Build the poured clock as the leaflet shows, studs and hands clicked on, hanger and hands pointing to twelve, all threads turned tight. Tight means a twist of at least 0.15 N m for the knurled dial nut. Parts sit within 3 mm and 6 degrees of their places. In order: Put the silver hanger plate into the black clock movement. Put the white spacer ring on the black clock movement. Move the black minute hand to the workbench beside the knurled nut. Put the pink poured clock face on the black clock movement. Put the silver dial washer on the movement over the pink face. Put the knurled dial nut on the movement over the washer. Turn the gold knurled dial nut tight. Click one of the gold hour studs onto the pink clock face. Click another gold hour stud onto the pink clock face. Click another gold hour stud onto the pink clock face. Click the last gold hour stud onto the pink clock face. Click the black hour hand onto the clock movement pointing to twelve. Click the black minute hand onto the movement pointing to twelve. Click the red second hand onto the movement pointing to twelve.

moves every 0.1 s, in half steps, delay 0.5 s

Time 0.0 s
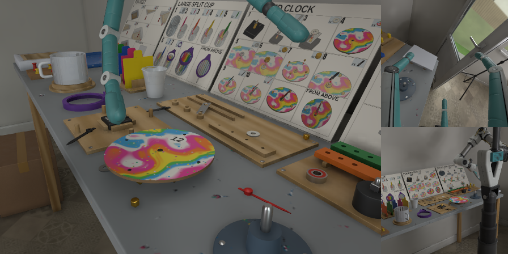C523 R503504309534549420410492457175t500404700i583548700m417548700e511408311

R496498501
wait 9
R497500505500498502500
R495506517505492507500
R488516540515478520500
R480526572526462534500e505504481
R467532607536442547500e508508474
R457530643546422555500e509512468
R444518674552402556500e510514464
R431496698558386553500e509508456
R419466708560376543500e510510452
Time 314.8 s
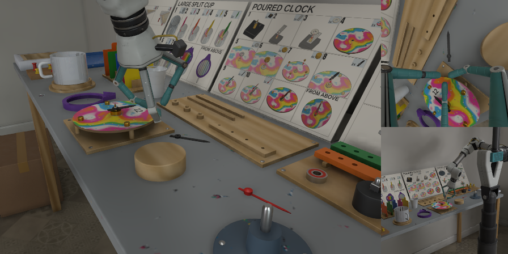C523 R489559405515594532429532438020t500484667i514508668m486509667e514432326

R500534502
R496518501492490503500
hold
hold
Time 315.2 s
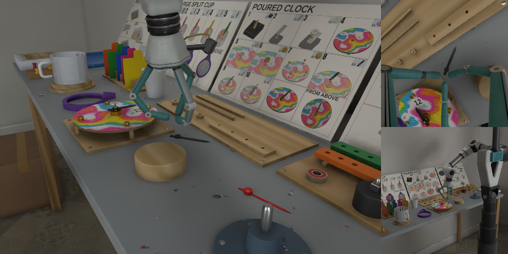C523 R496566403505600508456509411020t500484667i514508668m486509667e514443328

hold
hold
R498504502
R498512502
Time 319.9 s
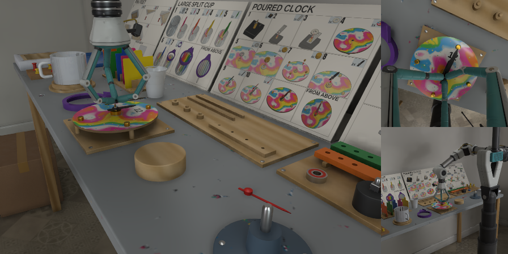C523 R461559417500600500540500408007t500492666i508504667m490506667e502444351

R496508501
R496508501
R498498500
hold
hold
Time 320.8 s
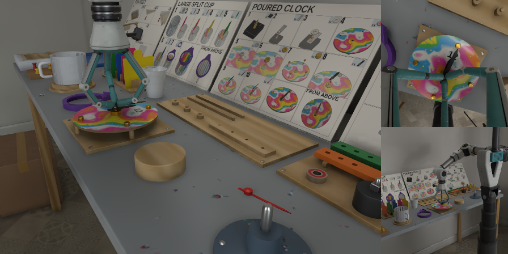C523 R461560417500600500537500407007t500492666i508504667m490506667e502445351

hold
R496498499
hold
R496502501
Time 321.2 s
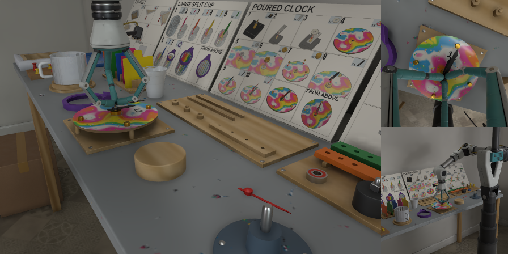C523 R461560417500600500537500407007t500492666i508504667m490506667e502444351

R498504500
R498506500
R498506500
R498498500
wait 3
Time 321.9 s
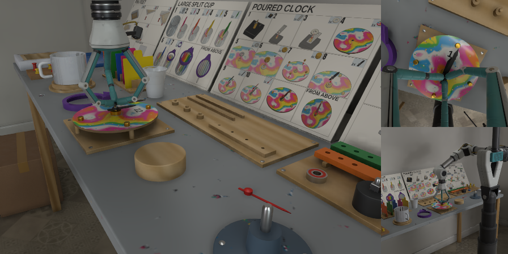C523 R461560417500600500537500407007t500492666i508505667m490506667e502444351

hold
hold
hold
hold
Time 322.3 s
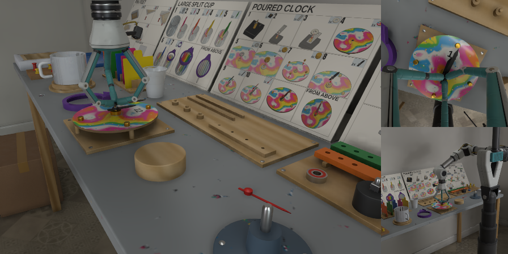C523 R461560417500600500537500407007t500492666i508505667m490506667e502444351

R498498502500498500500
hold
R498502502
R496504501
R496506501
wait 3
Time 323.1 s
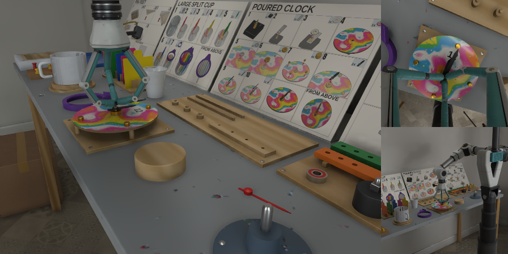C523 R461560417500600500538500407007t500492666i508505667m490506667e502445351

hold
R498502500
R498506500i489496494m509492495
R498510500
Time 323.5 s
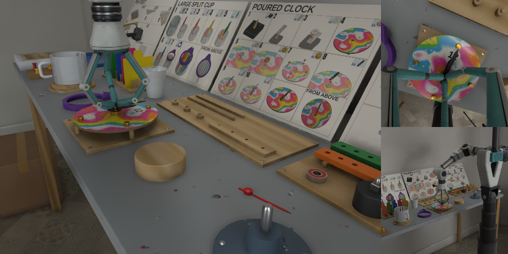C523 R461561417500600500538500407007t500492666i508505667m490506667e502445351

R498514500
R498516498
R498516498
R498498500
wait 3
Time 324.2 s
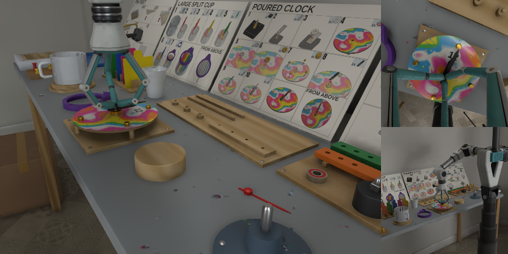C523 R461561417500600500538500407007t500492665i508505666m490507666e502446351

hold
hold
Rt500505497i492497496m507494496
Rt500501499i498499499m502498499
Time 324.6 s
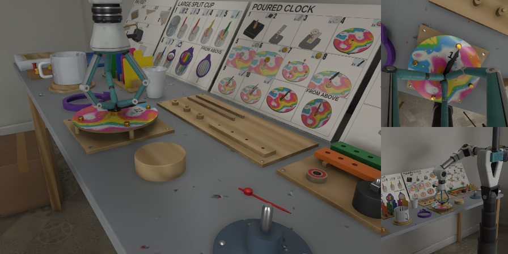C523 R461562417500600500538500407007t500492666i508505667m490506667e502446351

Rt500499500i501500500m499500500
Rt500498500i501501500m499501500
Rt500497500i502501500m498501500
R498500498t500497500i503502500m497502500
Rt500495501i504503500
Ri504502500
Rt500497501
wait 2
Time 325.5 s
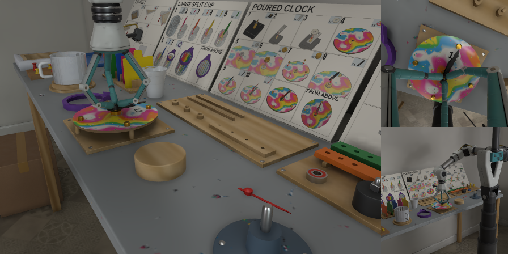C523 R461561417500600500538500407011t500489666i510506667m488507667e502446351

R508480487505506495500
R521462470513514490500
R549458439527530481500
R569466414539546477500
R586478393547560478500
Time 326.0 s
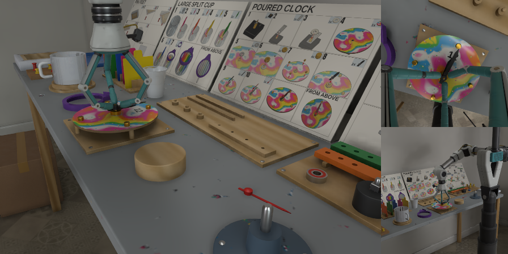C523 R461562417500600500538500407019t500484667i514508667m486508667e502446351

R592488385548568484500
R594492385546574494500
R597496387541576503500e556514335
R599496390535578513500e547524320
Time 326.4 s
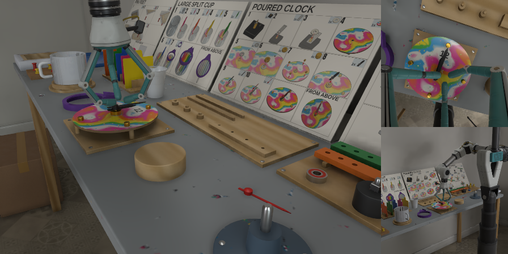C523 R466557412506600508530506405019t500484667i514508667m486508667e504440347

R599498390527580518500e536522312
R602498392522580525500
R604498392517582528500
R606498393507580531500e493540309
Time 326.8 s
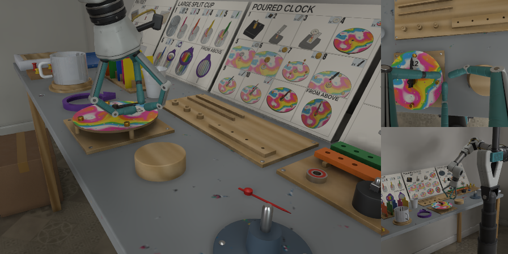C523 R483555394521593529492531405019t500484667i514508667m486509667e516433322

R606500395500578535500e481530337
R607508397488576538500
R605522401478574540500
R592542420468566542500
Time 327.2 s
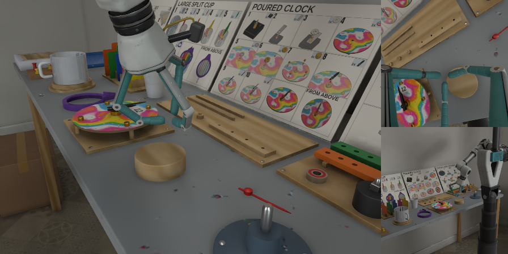C523 R497555380524592532456540420019t500484667i514508667m486509667e520436300

R573562439466558538500
R547570464470542529500
R523564482479526518500
R507544493
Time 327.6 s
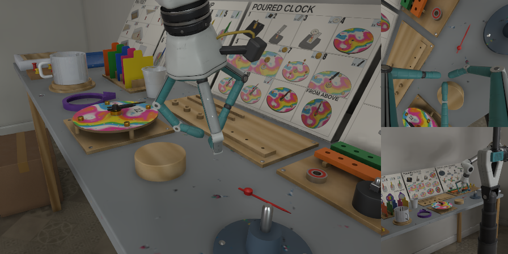C523 R516556360516597520417525449019t500484667i514508667m486509667e518441271

R500524498494506503500
Re501502506
hold
hold
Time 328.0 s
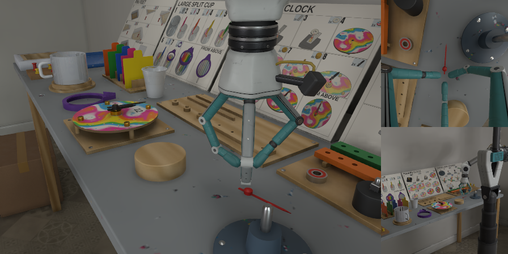C523 R524567351502600502404502471019t500484667i514508667m486509667e519446275

hold
R498504502
R499510504
R499514504502498500500
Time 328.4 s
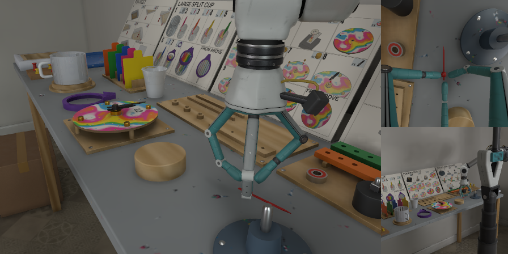C523 R525570351500600500404500473019t500484667i514508667m486509667e519448277

R499516504
R498514502
R498512500e499516494
Re499514492
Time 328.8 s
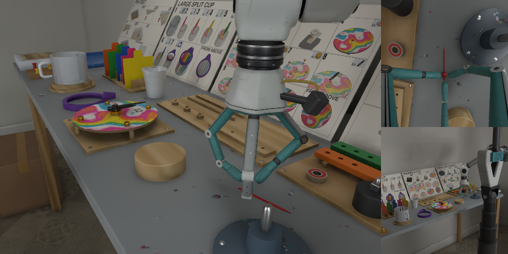C523 R525571351500600500404500473019t500484667i514508667m486509667e519448278

hold
hold
hold
Rt500502500i498499500m502498500
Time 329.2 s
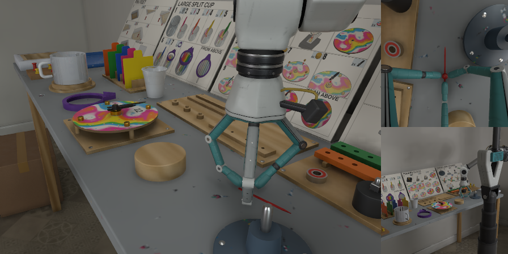C523 R525573351500600500404500473019t500484667i514508667m486509667e519449279

Rt500504500i496498500m504497500
Rt500504500
Rt500504500i496498500m504498500
Rt500504501i496498501m504498501
Rt500499500i500500501m500500501
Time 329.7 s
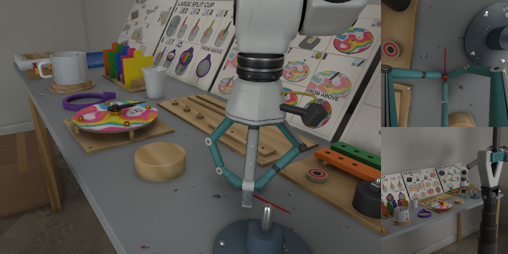C523 R525574351500600501404500473018t500485667i514508667m487508667e519451278

Rt500502498i496498497m504498497
Rt500503497i495497496m505497496
Rt500504498
hold
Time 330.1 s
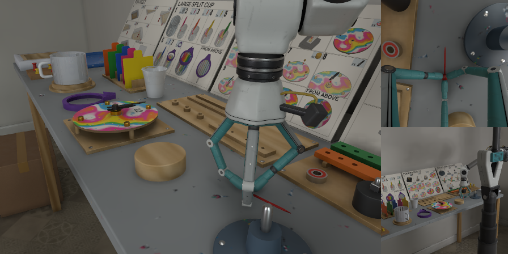C523 R525574351500600501404500473009t500490668i510506668m491505668e519450278

Rt500503499i495497497m505497497
Rt500504499i494497497m506497497
Rt500504498i493496496m507496496
R496500501
Rt500506497i492495495m508495495
R496496501
R491480506500498500500t500507496i490494494m510494494
R482464515500492500500
R458450539500480500500
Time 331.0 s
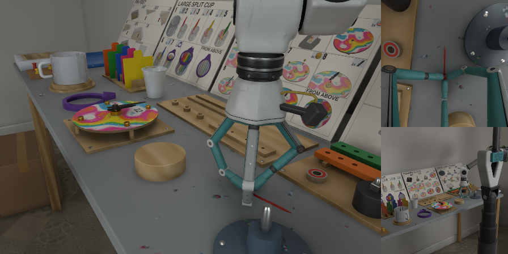C523 R525574351500600501404500473007t500491666i509505667m491505667e519450278

R434450564500468500500
R414458583498458500500
R408468592498452498500
R408476592498450498500
R407482588500448500500e501492593
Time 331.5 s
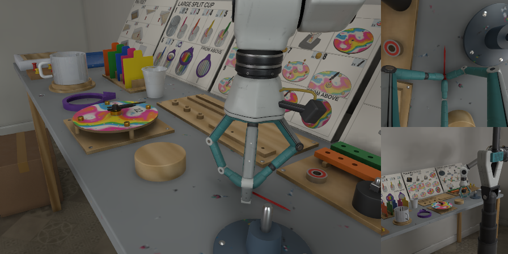C523 R524571352500600501404500471007t500491666i509505667m491505667e519449279

R411484586500448500500e497494594
R412486583500448500500
R414486583500448500500
R414488581500448500500
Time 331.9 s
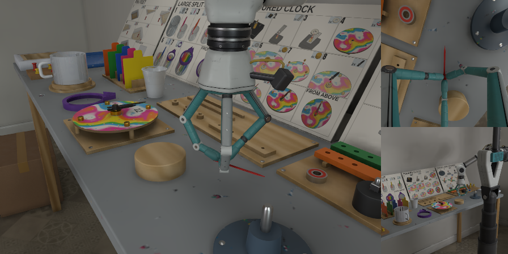C523 R512565364500600500413500451007t500491666i509505667m491505667e520447291

R416488581502448502500
R416486583502448502500
R414486583502448500500
R413486585500448500500e468502601
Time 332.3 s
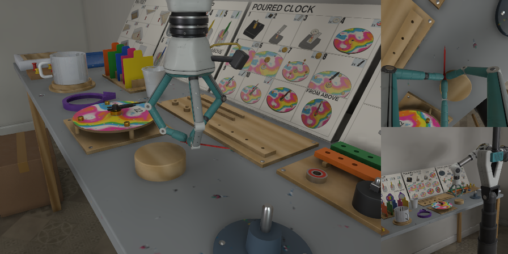C523 R499563378501600500429500429007t500491666i509505667m491505667e520446306

R409486588500448500500
R408486590500450500500
R407486588502452500500
R411486586502456500500
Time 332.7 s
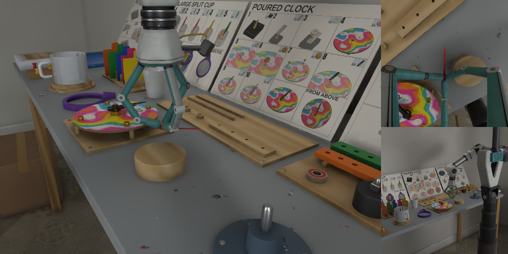C523 R487561390500600500451500413007t500491666i509505667m491505667e517447320

R423488572502464500500
R438490557500474500500
R460494537500484500500
R477498520
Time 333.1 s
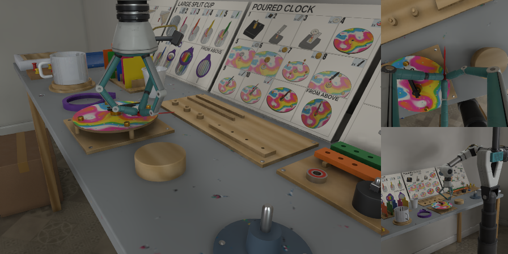C523 R473559404500600500477500403007t500491666i509505667m491505667e511448337

hold
hold
R498500500
hold
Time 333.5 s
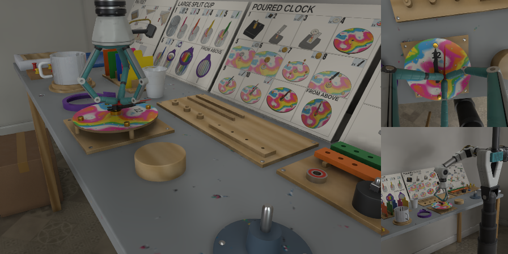C523 R462558415500600500495500400007t500491666i509505667m491505667e504449347

hold
R498500500
R496502501500498500500
R496504501
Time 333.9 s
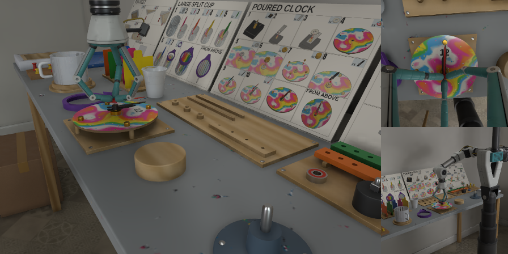C523 R460558417500600500498500400007t500491666i509505667m491505667e504449348

R496506501
hold
hold
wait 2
R498502500
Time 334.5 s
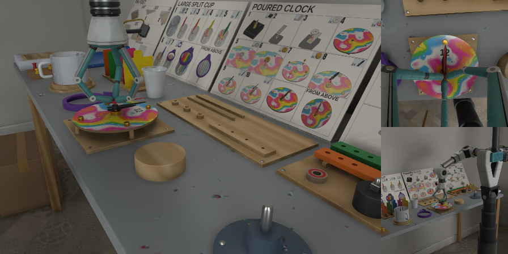C523 R460559417500600500499500400007t500491666i509505667m491505667e504450348

R498506500
R498510500
R498514500
R498516500
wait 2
R498498500
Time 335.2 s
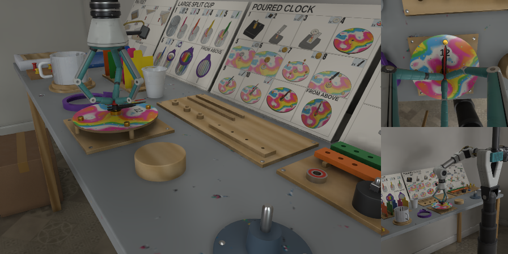C523 R460559417500600500499500400007t500491666i509505667m491505667e504450348

hold
hold
hold
hold
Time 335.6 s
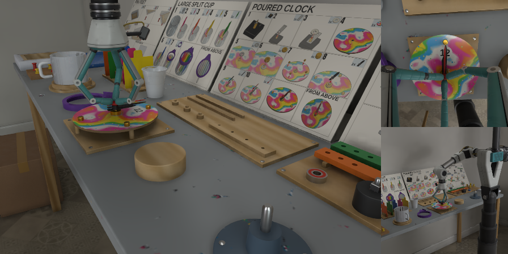C523 R460560417500600501499501400008t500491665i509506666m491505666e504451348

hold
Rt500504499i495497498m505497498
Rt500500499i499500500m501500500
Rt500499500i501500500m499500500
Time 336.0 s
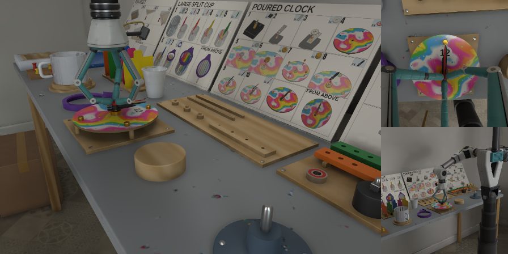C523 R460560417500600500499500400007t500491665i509505666m491505666e504451348

Rt500498500i502501500m498501500
Rt500497500i503501500
Rt500496500i503502500m497502500
Rt500496500i503502500m497502500
Rt500497501m497502500
Rt500497502i501501501m498501501
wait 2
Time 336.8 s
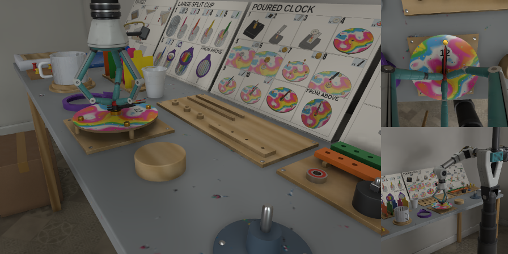C523 R461560417500600500499500400012t500488665i512506667m489506667e504451348

hold
R498470500t500494500i505503500m495503500
R498442498504500497500t500488500i510506500m490506500
R497406492519500493500i509505500
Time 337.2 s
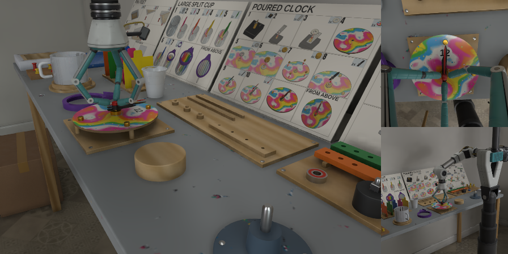C523 R460560417500600500499500400021t500484667i514508667m486508667e504451348

R495386483540500485500
R495376472558500480500
R492378467567500479500
R492384463570498480500
R490390467568498481500
